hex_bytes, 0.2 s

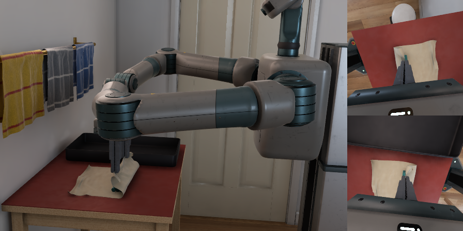R -158 463 1337, 1 100 0, 99 -1 -11, 2. L -173 463 1192, 0 100 0, -100 0 10, 2. Base. Camera 539, 1 23 97, 100 -3 0

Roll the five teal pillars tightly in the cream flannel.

8047CE82D81C8017FFF7080484382E800800800FC1800800800
